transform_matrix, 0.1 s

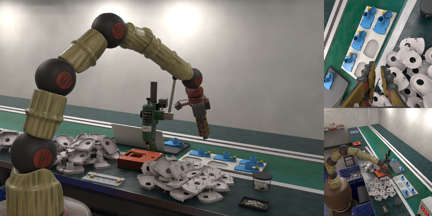R 739 -273 184, 45 -8 -89, -81 -45 -37, 13. Base. Camera -725 -763 596, 89 42 -20, 43 -90 3
matrix: 0.374 -0.810 0.452 0.739 -0.888 -0.454 -0.078 -0.273 0.268 -0.372 -0.889 0.184; gripper: 0.013
base: 0.000 0.000 0.000

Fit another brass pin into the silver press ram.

matrix: 0.180 -0.903 0.391 0.705 -0.975 -0.216 -0.048 -0.224 0.127 -0.372 -0.919 0.195
